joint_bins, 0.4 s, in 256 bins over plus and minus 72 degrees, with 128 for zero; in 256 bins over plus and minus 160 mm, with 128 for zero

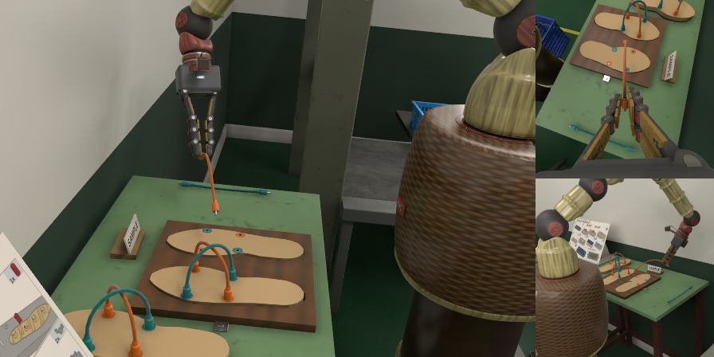R joints 21 56 -1 87 27 60 33, 628 -110 156, -15 48 -86, 96 30 0, 12. Torso joints 352. Camera 537 1000 589, -5 -91 -41, -100 1 9

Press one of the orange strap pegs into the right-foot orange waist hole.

135 125 139 143 167 126 113 0 128
